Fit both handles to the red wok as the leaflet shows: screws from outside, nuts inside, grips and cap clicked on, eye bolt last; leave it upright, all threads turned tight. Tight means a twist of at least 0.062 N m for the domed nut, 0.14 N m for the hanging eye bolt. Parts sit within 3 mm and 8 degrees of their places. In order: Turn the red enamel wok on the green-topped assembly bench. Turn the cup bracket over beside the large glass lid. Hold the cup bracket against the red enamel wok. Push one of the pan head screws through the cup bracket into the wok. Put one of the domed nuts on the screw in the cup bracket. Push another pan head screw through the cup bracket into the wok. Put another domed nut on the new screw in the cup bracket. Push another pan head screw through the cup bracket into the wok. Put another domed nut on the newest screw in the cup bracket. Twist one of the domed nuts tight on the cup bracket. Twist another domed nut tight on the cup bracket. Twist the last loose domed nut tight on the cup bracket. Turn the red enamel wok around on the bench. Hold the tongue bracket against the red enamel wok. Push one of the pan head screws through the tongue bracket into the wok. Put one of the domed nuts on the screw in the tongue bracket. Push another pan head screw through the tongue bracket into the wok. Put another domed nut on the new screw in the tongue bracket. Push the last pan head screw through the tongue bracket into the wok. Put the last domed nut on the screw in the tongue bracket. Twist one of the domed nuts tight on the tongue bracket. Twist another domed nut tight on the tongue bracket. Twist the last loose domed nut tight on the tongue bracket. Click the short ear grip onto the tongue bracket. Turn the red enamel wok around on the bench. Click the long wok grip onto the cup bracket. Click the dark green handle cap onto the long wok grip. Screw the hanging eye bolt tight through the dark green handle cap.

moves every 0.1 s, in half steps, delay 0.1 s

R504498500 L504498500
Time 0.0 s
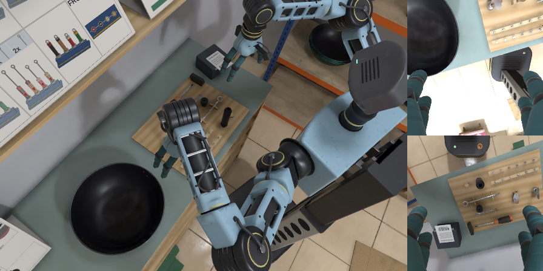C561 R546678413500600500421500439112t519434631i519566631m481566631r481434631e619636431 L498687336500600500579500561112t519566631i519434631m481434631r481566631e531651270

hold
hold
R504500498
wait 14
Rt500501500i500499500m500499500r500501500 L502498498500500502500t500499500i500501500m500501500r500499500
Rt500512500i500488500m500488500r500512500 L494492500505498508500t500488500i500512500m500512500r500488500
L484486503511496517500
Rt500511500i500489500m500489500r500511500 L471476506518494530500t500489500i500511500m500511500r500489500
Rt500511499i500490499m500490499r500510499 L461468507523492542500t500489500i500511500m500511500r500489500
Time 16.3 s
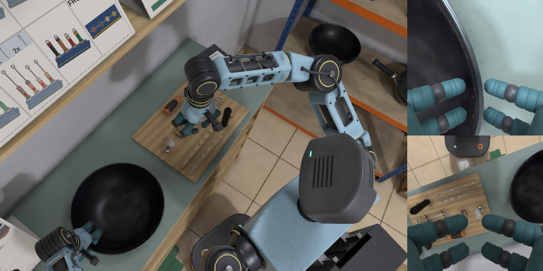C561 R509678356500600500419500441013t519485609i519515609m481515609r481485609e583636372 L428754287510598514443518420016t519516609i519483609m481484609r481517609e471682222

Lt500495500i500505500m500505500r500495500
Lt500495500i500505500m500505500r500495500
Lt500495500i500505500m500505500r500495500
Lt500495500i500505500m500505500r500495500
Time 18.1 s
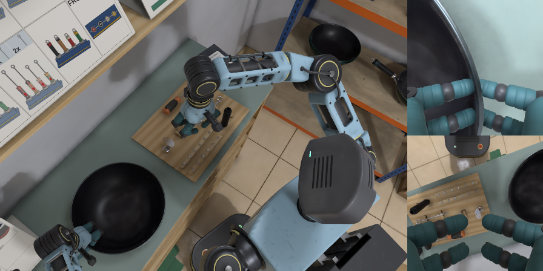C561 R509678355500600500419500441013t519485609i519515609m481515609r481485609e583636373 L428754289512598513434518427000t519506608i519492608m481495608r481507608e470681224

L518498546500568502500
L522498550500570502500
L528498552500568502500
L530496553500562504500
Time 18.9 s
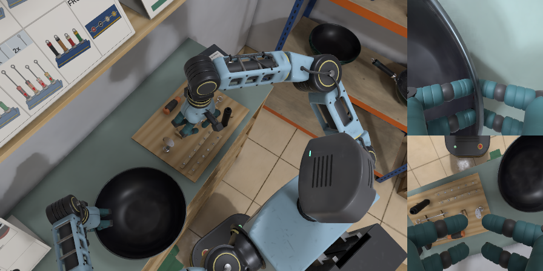C561 R509678356500600500419500441013t519485609i519515609m481515609r481485609e583636372 L434754303518598503403518482000t519506608i519492608m481495607r481508609e462680237

L517498515500518502500
hold
hold
hold
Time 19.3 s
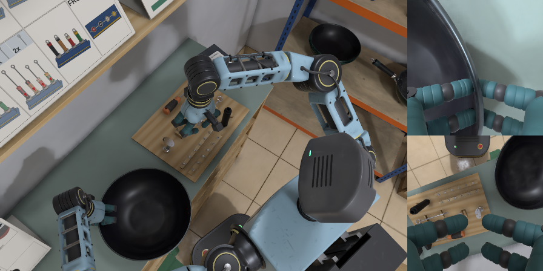C561 R509678356500600500419500441013t519485609i519515609m481515609r481485609e583636372 L436754307518598501402518493000t519506608i519492608m481495607r481508608e461680240

Lt500494496i500511491m500508494r500489491
Lt500498498i500504497m500503498r500496497
Lt500501500i500499500m500499500r500501500
Lt500503500i500497500m500497500r500503500
Lt500505500i500495500m500495500r500505500
Lt500516499i500485500m500484500r500514499
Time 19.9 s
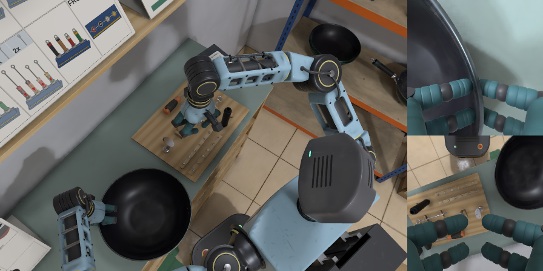C561 R509678356500600500419500441013t519485609i519515609m481515609r481485609e583636372 L436754307518598501402518494001t519508609i519490609m481493608r481510609e461680240

Lt500515500i500488500m500486501r500516499
Lt500510500i500492500r500509500
Lt500502500r500502500
Lt500499500
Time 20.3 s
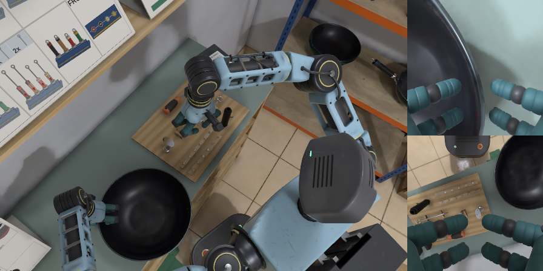C561 R509678356500600500419500441013t519485609i519515609m481515609r481485609e583636372 L437754307518598501402518494028t519523608i519478609m481479609r481523609e461680240

L502490498
L502454498
L502418498
L504422500
L504450500
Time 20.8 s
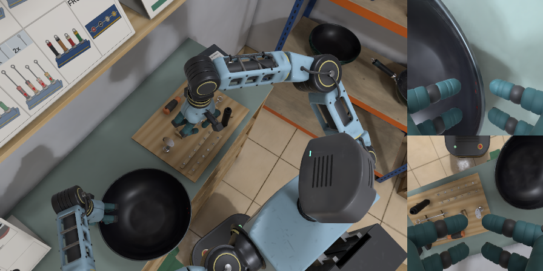C561 R509678356500600500419500441013t519485609i519515609m481515609r481485609e583636372 L436749306517598501402517494027t519522608i519478609m481478609r481522609e462679239

hold
hold
hold
hold
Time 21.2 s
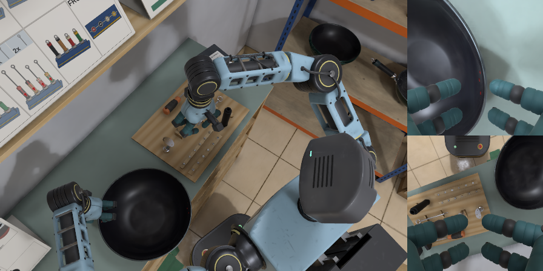C561 R509678356500600500419500441013t519485609i519515609m481515609r481485609e583636372 L436743307517598501402517494027t519522608i519478609m481478609r481522609e462678238

Lt500495506i500504503m500504503r500496503
hold
Lt500495505
Lt500494505i500504503m500499503r500500503
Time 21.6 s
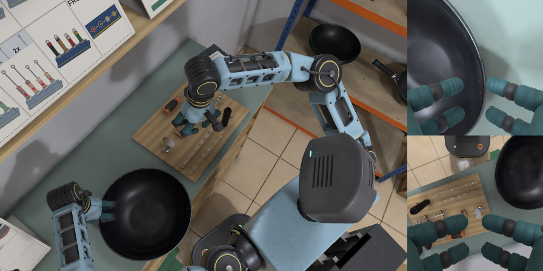C561 R509678356500600500419500441013t519485609i519515609m481515609r481485609e583636372 L436743307518598501402518494021t519518614i519481611m481481611r481519611e462678238

Lt500494504i500504502m500492503r500508503
Lt500496504i500504502m500490503r500510503
Lt500501505i500504502m500491503r500509503
Lt500503506i500504502m500494503r500506503
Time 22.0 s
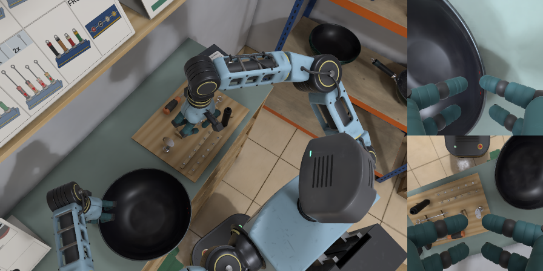C561 R509678356500600500419500441013t519485609i519515609m481515609r481485609e583636372 L436743307518598501402518494011t519512619i519485614m481475614r481526614e462678238

Lt500505506i500504502m500495503r500504503
Lt500506506i500504502m500496503r500504503
Lt500507505i500503502m500496502r500504502
Lt500508504i500501502m500496502r500504502
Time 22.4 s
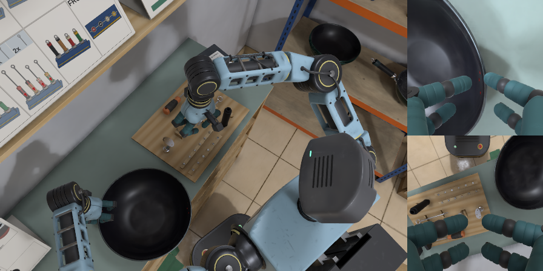C561 R509678356500600500419500441013t519485609i519515609m481515609r481485609e583636372 L436743307518598501402518494013t519518626i519489616m481469617r481530617e462678238

Lt500507504i500499503m500496502r500504502
Li500498503m500496502r500504502
L506488502502508500500i500497504m500495503r500505503
L511470511506520500500i500496504m500495503r500505503
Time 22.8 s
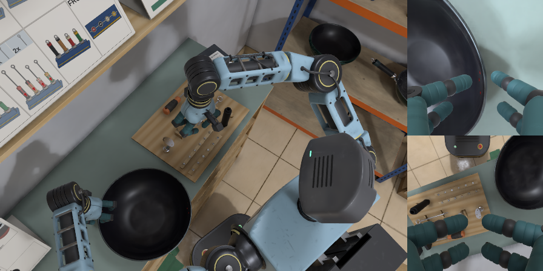C561 R509678356500600500419500441013t519485609i519515609m481515609r481485609e583636372 L436743307518598501402518494022t519527631i519489619m481464620r481535620e462678238

L518444522512538501500i500496504m500494503r500505503
L527416532518558503500i500496504m500494502r500506502e500482506
L535406543524576504500i500496504m500494502r500506502e499478510
L540412549526588506500i500496504m500494502r500506502
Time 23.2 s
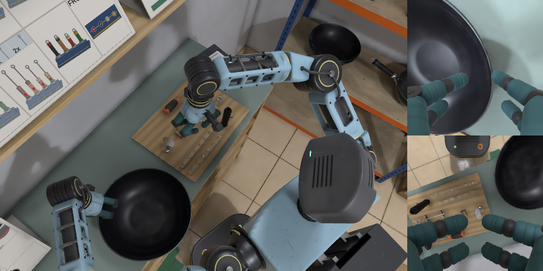C561 R509678356500600500419500441013t519485609i519515609m481515609r481485609e583636372 L439734310517598504403516517027t519527631i519484624m481458623r481542623e462677238

L542434554528596506500i500495504m500494502r500506502
L543460558529602508500i500495504m500494502r500506502
L545482560533608509500i500494503m500494501r500506501
L549496562533610511500i500494503m500494501r500506501
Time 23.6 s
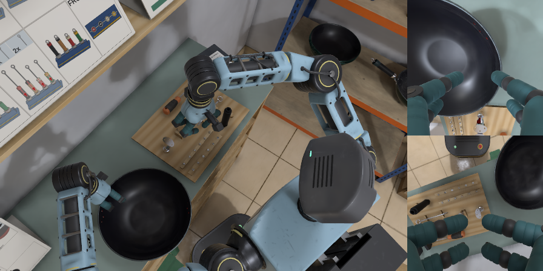C561 R509678356500600500419500441013t519485609i519515609m481515609r481485609e583636372 L445724319517598510425506566033t519527631i519478629m481451626r481549626e461675241

L549504560535610513500m500494501r500506501
L549510562535610515500m500494501r500506501
L549516562535610517500m500494501r500506501e494494528
L549518564537610519500m500494500r500506500e491498533
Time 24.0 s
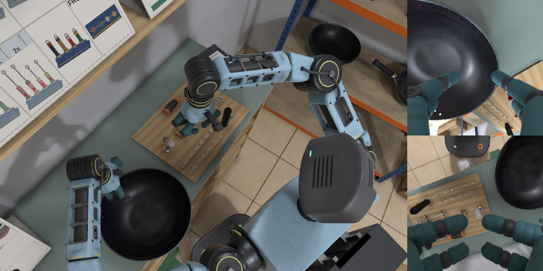C561 R509678356500600500419500441013t519485609i519515609m481515609r481485609e583636372 L451724328518597516470490595037t519527631i519474631m481444627r481555626e460674245

L549522564536610521500m500493500r500506500e491502531
L549524562536608523500m500493499r500506499e493502534
L549528562538608523500m500493499r500506500
L549530562538608525500m500493499r500506500
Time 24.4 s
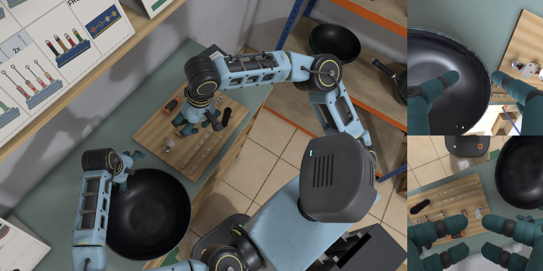C561 R509677356500600500419500441013t519485609i519515609m481515609r481485609e583636372 L459728339520595523532472591038t519527631i519473631m481437627r481562627e458674250

L549530564540608525500m500494499r500506500
L549532564540606527500m500494499r500506499
L549536564540606529500m500494499r500507498
L549538564542604531500m500494498r500507498
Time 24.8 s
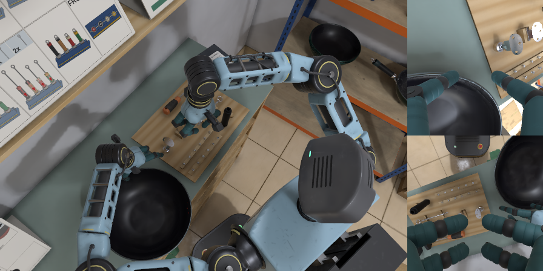C561 R509678356500600500419500441013t519485609i519515609m481515609r481485609e583637372 L467733350523592530584465542038t519527631i519473631m481428625r481570626e457676256

L549544564541604533500m500494498r500507498
L549550566543604534500m500494498r500506498
L547560564541598533500m500494498r500506497e502526554
L543568558539590533500m500494497r500506497
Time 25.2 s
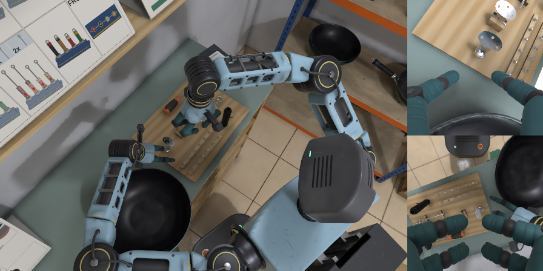C561 R509678356500600500419500441013t519485609i519515609m481515609r481485609e583637372 L475740361527589536596479481038t519527631i519473631m481421623r481578624e457679264

L536572547532572527500m500494497r500506497
L526574530522548520500m500494496r500505497
L517568517m500494496r500505497
L509556507506510504500m500494496r500505497
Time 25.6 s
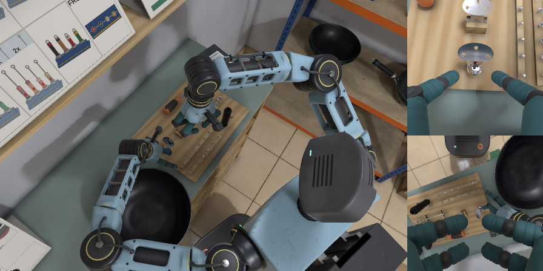C561 R509678356500600500419500441013t519485609i519515609m481515609r481485609e583636372 L480750368529587540584497445038t519527631i519473631m481415620r481584621e457684272

L504540502
Lm500497498r500504497
Lr500503498
hold
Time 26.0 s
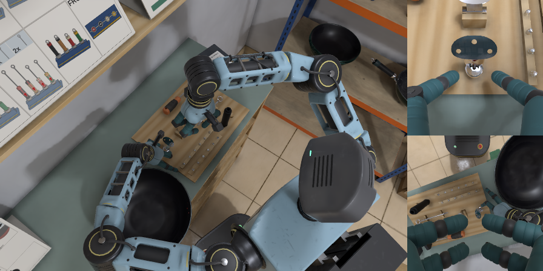C561 R509678356500600500419500441013t519485609i519515609m481515609r481485609e583636372 L480758369529587540581500442038t519527631i519473631m481409616r481589617e458687274

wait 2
L506506502
L506514504
L509526509
L509534511502498500500
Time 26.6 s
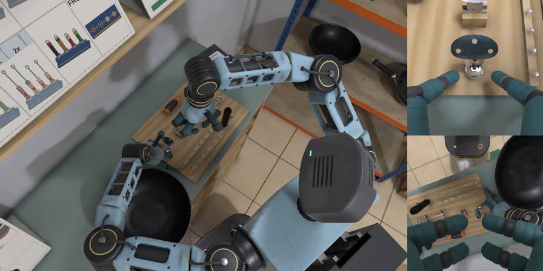C561 R509678356500600500419500441013t519485609i519515609m481515609r481485609e583636372 L481759370529587540581500442038t519527631i519473631m481409616r481591616e458688275

L511534513
L509530511
L509522509
L505514506500500502500
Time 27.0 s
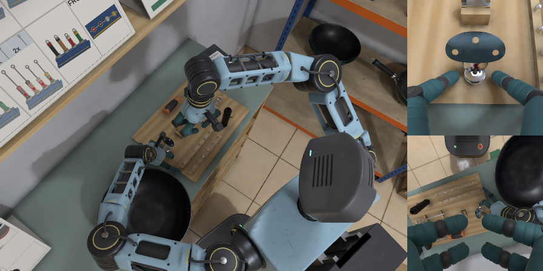C561 R509678356500600500419500441013t519485609i519515609m481515609r481485609e583636372 L482764372529586541582500442038t519527631i519473631m481409616r481591616e459690277

hold
L506502500
hold
hold
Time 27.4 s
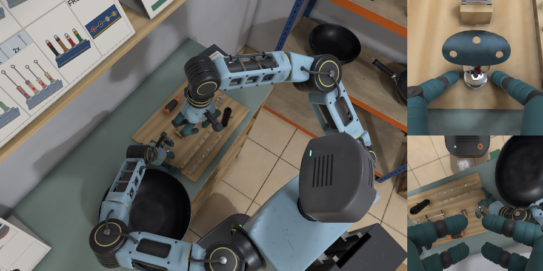C561 R509678356500600500419500441013t519485609i519515609m481515609r481485609e583636372 L482766373529587541582500442038t519527631i519473631m481408616r481591616e459691279

Lm500501500
hold
Lt500491500i500509500r500499500
L502500500
Lr500498501
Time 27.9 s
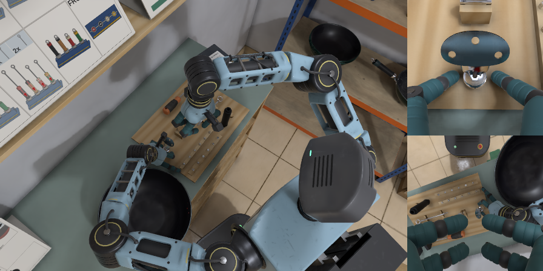C561 R509678356500600500419500441013t519485609i519515609m481515609r481485609e583636372 L482766373529587541582500442035t519525631i519474631m481409616r481591616e459691279

Lm500500501r500499500
Lt500496499i500505499m500503503
Lt500495498i500507499m500505504r500499501
Lt500494498i500509499m500503503r500496504
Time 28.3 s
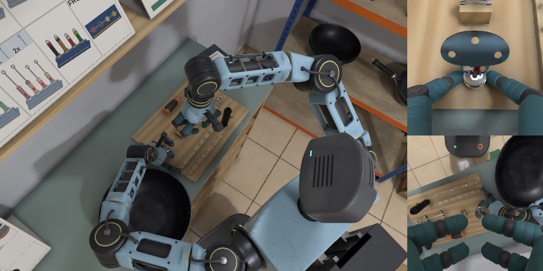C561 R509677356500600500419500441013t519485609i519515609m481515609r481485609e583636372 L482766373529587541582500442024t519520632i519479632m481409616r481590616e459691279

Lt500493498i500511498m500502502r500494506
hold
hold
Lt500499500i500503498m500496496r500503497
